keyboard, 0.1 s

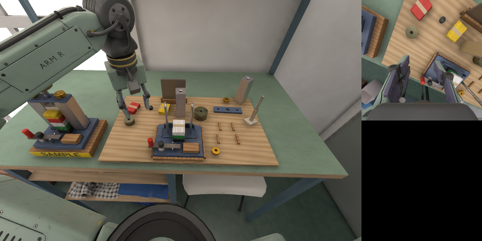R -139 312 352, -3 100 7, 89 -1 45, 54. Base. Head -17 47. Camera 453, 0 73 69, 100 0 0

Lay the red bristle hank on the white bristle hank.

> a11 f4 w17 i1 e8
